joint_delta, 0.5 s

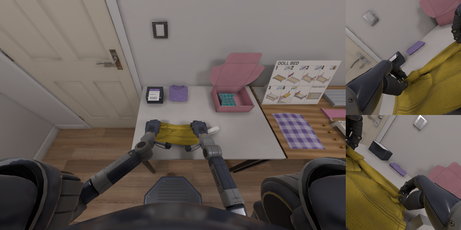R joints -7 -17 -1 95 9 -12 -11, 461 -129 806, 48 9 -87, 86 16 48, 0, tips 17 43 123, 24 57 126, 6 54 125, -10 43 56, -22 42 51. L joints 90 25 -137 99 -42 -43 72, 454 93 823, 43 -4 -90, -90 10 -43, 0, tips 17 -43 122, 22 -58 126, 4 -56 125, -13 -51 122, -27 -53 109. Torso joints 637. Base. Head 0 56. Camera 103 0 1486, 56 0 -83, 0 -100 0

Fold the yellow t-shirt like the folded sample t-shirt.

R502507499500498493501500t499505498i499494498m500496498r500499502l501499500 L478511505501498489519500t499496499i499507498m500502499r500498500l499498500 T501 B500500500
